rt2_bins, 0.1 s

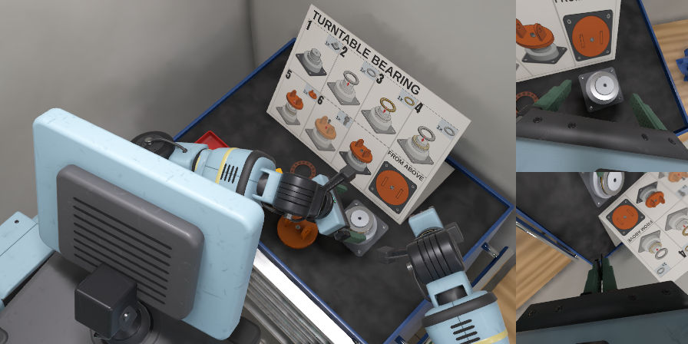R 478 -317 196, 56 10 -82, 46 78 41, 5. L 472 -149 88, 42 -38 -82, -67 -74 0, 106. Base. Camera -36 -322 1332, 35 28 -89, 53 -85 -6

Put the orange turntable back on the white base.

0 128 128 128 128 128 128 254 118 142 128 129 128 130 10 128 128 128
